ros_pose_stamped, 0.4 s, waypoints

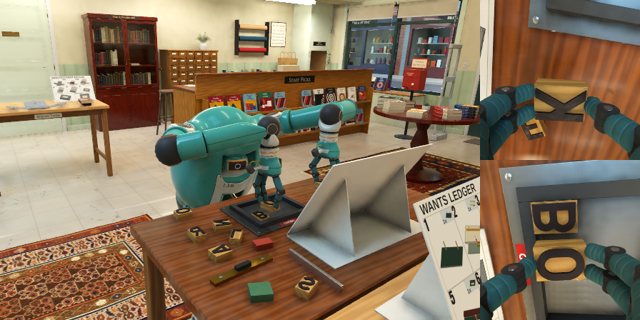R 508 -122 65, 9 0 -100, -100 -1 -9, 45, tips 0 -31 145, 12 32 147, -12 31 147. L 521 109 90, 1 -1 -100, -99 -12 -1, 45, tips 0 32 145, 12 -31 146, -12 -31 146. Base. Camera 1309 -785 529, -79 54 -30, 56 83 2
right_pose: {position: {x: 0.5081, y: -0.1217, z: 0.0653}, orientation: {x: -0.710, y: 0.703, z: -0.031, w: 0.033}}
right_gripper: {position: 0.0452}
right_thumb: {thumb_x: 0.0000, thumb_y: -0.0309, thumb_z: 0.1454}
right_index: {index_x: 0.0115, index_y: 0.0315, index_z: 0.1467}
right_middle: {middle_x: -0.0115, middle_y: 0.0313, middle_z: 0.1467}
left_pose: {position: {x: 0.5207, y: 0.1094, z: 0.0896}, orientation: {x: 0.748, y: -0.663, z: 0.008, w: 0.000}}
left_gripper: {position: 0.0454}
left_thumb: {thumb_x: 0.0000, thumb_y: 0.0317, thumb_z: 0.1452}
left_index: {index_x: 0.0115, index_y: -0.0308, index_z: 0.1464}
left_middle: {middle_x: -0.0115, middle_y: -0.0308, middle_z: 0.1464}
base: {forward: 0.0000, left: 0.0000, turn_left: 0.000}

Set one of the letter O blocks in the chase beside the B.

right_pose: {position: {x: 0.5112, y: -0.1223, z: 0.0510}, orientation: {x: -0.715, y: 0.699, z: -0.025, w: 0.030}}
right_gripper: {position: 0.0306}
right_thumb: {thumb_x: 0.0000, thumb_y: -0.0148, thumb_z: 0.1408}
right_index: {index_x: 0.0115, index_y: 0.0169, index_z: 0.1438}
right_middle: {middle_x: -0.0115, middle_y: 0.0166, middle_z: 0.1437}
left_pose: {position: {x: 0.5208, y: 0.1096, z: 0.0899}, orientation: {x: 0.749, y: -0.663, z: 0.008, w: 0.000}}
left_gripper: {position: 0.0307}
left_thumb: {thumb_x: 0.0000, thumb_y: 0.0150, thumb_z: 0.1412}
left_index: {index_x: 0.0115, index_y: -0.0176, index_z: 0.1435}
left_middle: {middle_x: -0.0115, middle_y: -0.0177, middle_z: 0.1435}
